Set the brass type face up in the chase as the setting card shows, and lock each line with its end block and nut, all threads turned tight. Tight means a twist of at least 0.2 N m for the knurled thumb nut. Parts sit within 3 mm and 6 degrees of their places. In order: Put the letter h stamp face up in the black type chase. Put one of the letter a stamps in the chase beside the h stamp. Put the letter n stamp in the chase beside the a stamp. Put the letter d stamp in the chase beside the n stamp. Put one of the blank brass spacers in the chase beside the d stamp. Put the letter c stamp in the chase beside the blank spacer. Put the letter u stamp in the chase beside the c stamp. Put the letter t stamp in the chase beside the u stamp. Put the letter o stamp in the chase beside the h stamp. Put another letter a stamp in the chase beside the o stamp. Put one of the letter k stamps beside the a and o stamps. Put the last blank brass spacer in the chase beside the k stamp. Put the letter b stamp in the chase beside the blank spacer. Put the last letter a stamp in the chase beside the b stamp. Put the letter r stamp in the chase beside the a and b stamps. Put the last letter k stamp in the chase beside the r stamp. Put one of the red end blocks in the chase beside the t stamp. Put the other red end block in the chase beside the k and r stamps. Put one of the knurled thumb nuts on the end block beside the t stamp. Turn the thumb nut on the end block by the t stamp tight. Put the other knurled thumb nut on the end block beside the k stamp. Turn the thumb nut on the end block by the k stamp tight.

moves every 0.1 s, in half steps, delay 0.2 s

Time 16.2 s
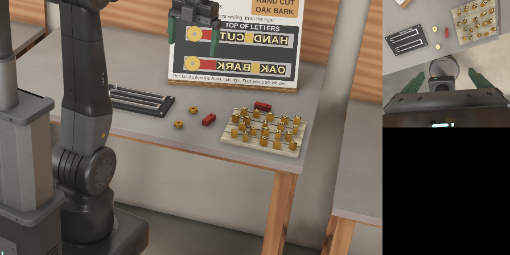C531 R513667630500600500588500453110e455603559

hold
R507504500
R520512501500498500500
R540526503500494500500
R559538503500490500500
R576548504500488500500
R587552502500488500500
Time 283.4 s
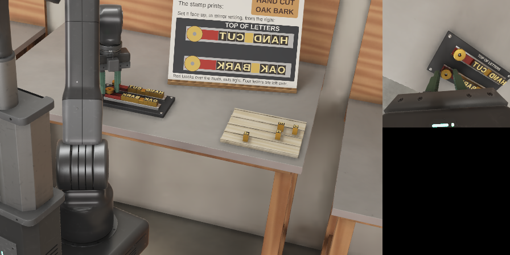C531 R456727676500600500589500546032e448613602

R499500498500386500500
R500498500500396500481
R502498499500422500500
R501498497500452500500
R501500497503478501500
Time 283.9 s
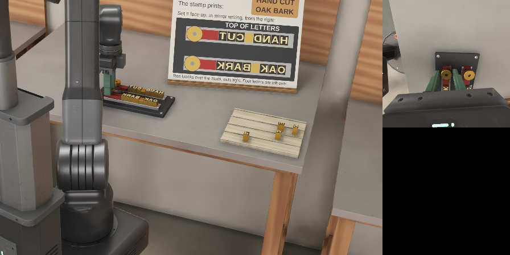C531 R455727676500600499508500600032e448613602

hold
R501498497500500500500
hold
R501498497500500500500
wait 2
R501498497500532500500
R501498497500566500500
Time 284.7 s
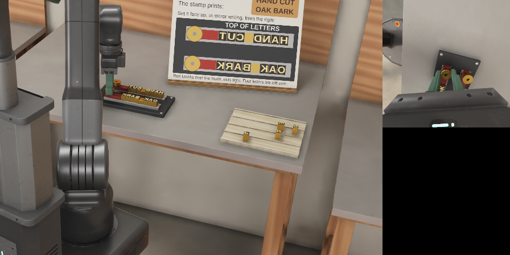C531 R456727676500600500493500600024e448613602

R501498497500594500500
R501498497500606500500
R501498497500586500500
R501498497500500500500
hold
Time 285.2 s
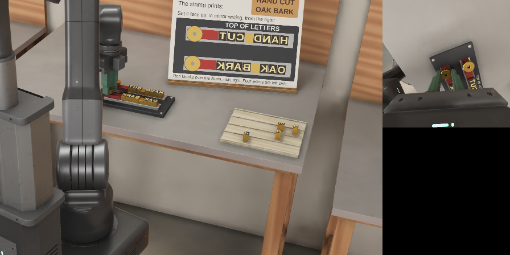C531 R456727676500600500559500581024e448613602

hold
hold
hold
R501498497500504500500
R501498497500528500500
R501498497500558500500
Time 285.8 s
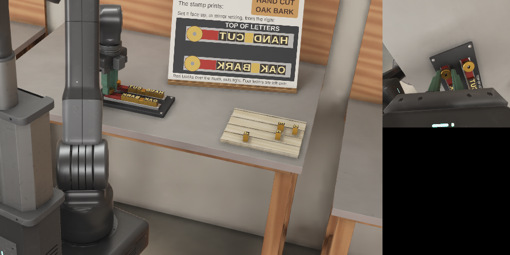C531 R456727676500600500553500585024e448613602

R501498497500586500500
R501498497500602500500
R501498497501608502500
R501498497501610502500
R501498497500610500500
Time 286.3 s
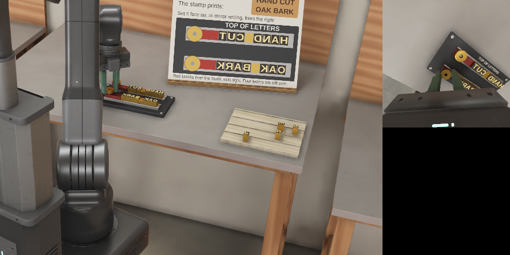C531 R456727676500600500594500533024e448613602

R501498497500610500500
R501498497500610500500
R501498497500606500500
R501498497500588500500
R501498497500568500500
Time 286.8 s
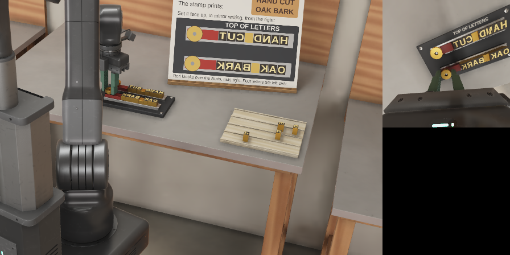C531 R455727676500600500578500438024e448613602

R501498497500558500500
R501498497500554500500
R501498497500554500500
R501498497500498500500
hold
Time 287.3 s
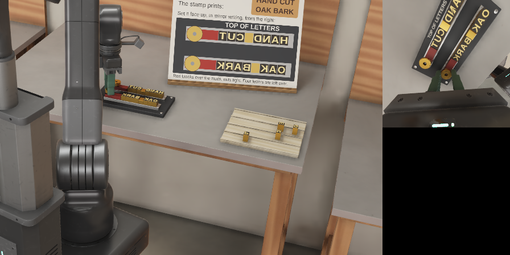C531 R455727676500600500530500404025e448613602

hold
hold
hold
R501498497500528500500
R501498497500558500500
R501498497500570500500
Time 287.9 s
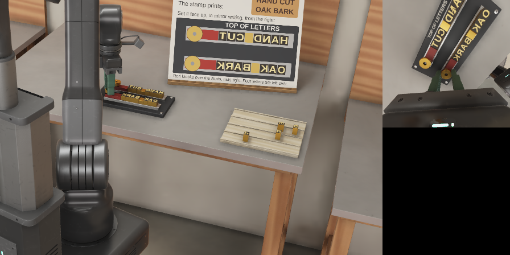C531 R455727676500600500535500406024e448613602

R503498498500572500500
R503498498500574500500
R501498497500574500510
R499498498500572500508
R501498497500566500500
